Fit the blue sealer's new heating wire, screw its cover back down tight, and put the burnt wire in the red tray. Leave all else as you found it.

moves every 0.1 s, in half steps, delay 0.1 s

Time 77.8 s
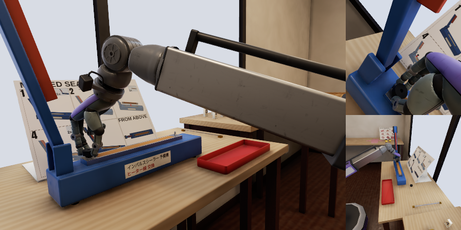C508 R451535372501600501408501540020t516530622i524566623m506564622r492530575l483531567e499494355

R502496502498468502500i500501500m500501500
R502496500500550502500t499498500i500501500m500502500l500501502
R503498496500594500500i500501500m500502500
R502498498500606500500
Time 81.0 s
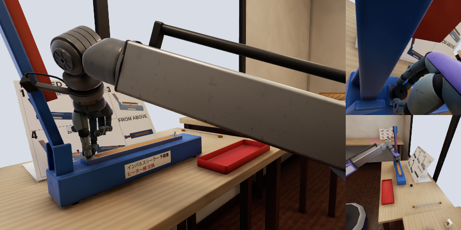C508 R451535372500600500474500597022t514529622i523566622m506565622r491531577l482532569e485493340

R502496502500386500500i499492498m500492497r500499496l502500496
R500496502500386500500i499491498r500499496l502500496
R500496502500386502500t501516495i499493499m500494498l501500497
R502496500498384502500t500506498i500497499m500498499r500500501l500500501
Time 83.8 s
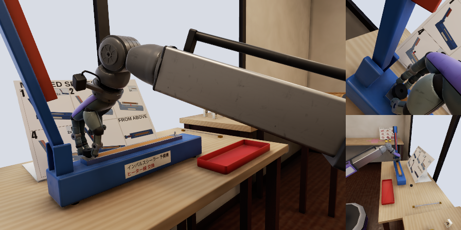C508 R451535372501600499424501564025t516527622i524567623m506567623r491532579l482532569e497494350

R500496500502598500500t500507499i499497500m500497499r500499498
R502496500502564498500t501515496i499493499m500493498r500499496l501500497
R502496500502528498500t504521492i498491497m500491496l502499496
Rr500499496
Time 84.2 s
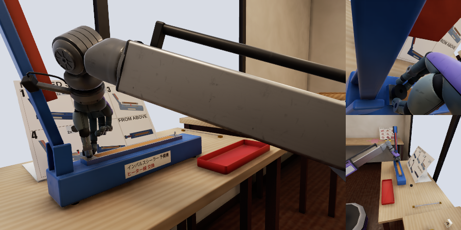C508 R451535372499600500479500598021t513529622i524565623m506564622r491531577l482532569e484493340

Rt505521492i498489497m499490496r500499496l502499496
R500496502500494500500r500499496l501499496
R500496502500464500500r500499496
R502496500500426500500m500491497r500499496l501499496
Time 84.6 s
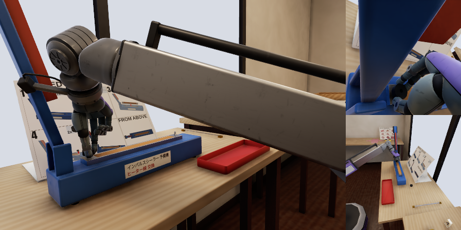C508 R451535372500600500480500598019t514530622i523564623m506563622r491530573l484531564e483493339

R502496500500400500500m500492497r500499496
R502496500500390500500
R500496500498386502500t502521492r500499496l500501498
R500498500498384502500t501517494i499491498m500494498
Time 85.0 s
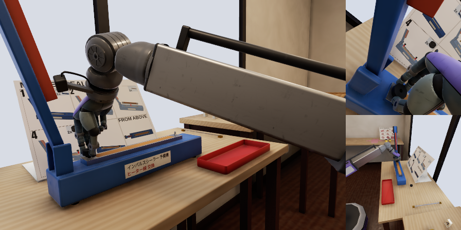C508 R451535372501600500426501567019t515530622i523565623m506562622r492529569l484530560e496494348

R502496500500382502500t501507498i500496499m500498499r500500499l500500501
R502496498500392502500t501500500i500501500m500501500r500501502l500500501
R502496498498468502500t500499500
R502498498498554500500i500501500m500501500l501500501
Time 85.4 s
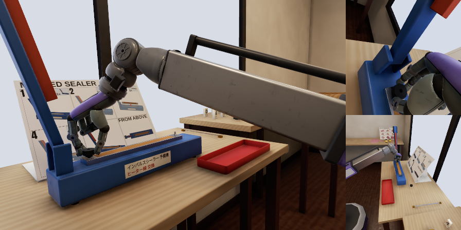C508 R451535373500600501400500493020t515529622i523566623m506563622r492529568l483530559e499493367

R504498499500604500500t500500499i500501500m500501500
R502498498500616500500m500501500
R502496498502620500500t502500500i500501500
R502496500502620500500t501501500i500499500m501501500r500502508l498502511
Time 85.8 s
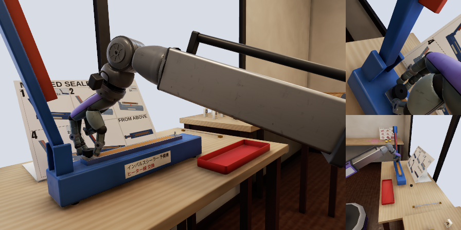C508 R451535372501600499411501546024t515527622i523567623m506566623r492529570l484530560e499494354

R502496500504618501500t500504500i500496500
R502496500504608501500t500502500i500498500m501499500
R502496500504534499500t501510497i500496499m500495498r499500500l500501502
R502496500502448498500t502517494i499493498m499490497r500499496l501500497
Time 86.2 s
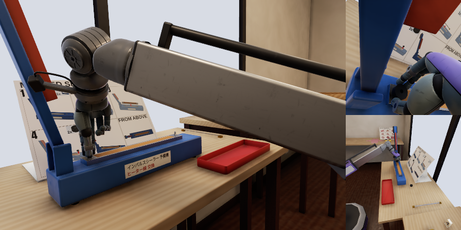C508 R451535372499600499472501596023t515528622i524565623m507567623r492531578l482532569e485493340

R504496501500398500500t502518494l502499496
R504496501500388502500t501518494i499493498m499491497r500499496l502500496
R504496501500384502500t500519493i499493498r500499496l502500496
R504496503500384502500t500515495i499494499m500493497l501500497
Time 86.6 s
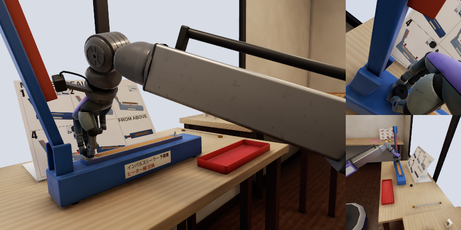C508 R451535372501600500426501567019t517530621i523564622m506564623r492530574l483531566e496494348

R504496503500382502500t499505499i500498500m500497499r500500499l500500501
R502496502500394502500t500499500i500500501m501500500r500501502l499500502
R502496502498466502500m500501500
R502498500498552500500t499499500i500501500m500501500l500500502
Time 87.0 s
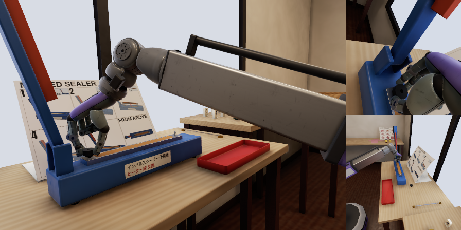C508 R451535372500600501400500493021t518529622i524565623m506565623r492530573l483531564e499493367

R504498499500604500500i500501499m500502500
R502496500502616500500t499501500i500499499m500499500
R502496500502616500500i500500499m500499500
R502496498502618500500t499501500i500497499m501499500r499501503l500501505
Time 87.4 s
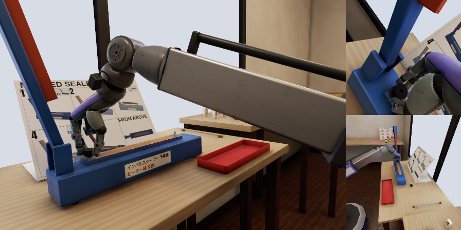C508 R451535372500600500411501546024t516527622i524566623m506566623r492531575l483531566e499494354

R502496500502618500500i500499500
R502496500502608498500t500508498i499495500m500496499r500500501l500501503
R502496500502534498500t501517494i499492498m499492497r500499496l501500498
R500498500502448498500t503522492i498489497m499490496l501499496
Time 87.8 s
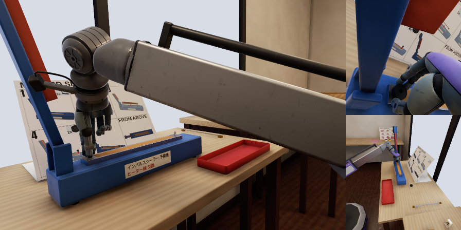C508 R451535372500600499472501596023t514528622i524565623m507565623r491532578l482532570e485493341

R502498500500398500500t504519494i499492498m500493497r500499496l502499496
R502496500500384500500t503519493i499490497r500499496l502499496
R502496500500382502500t503520493m500493497r500499496l501500496
R502496500500384502500t502515495i499491498m500494498
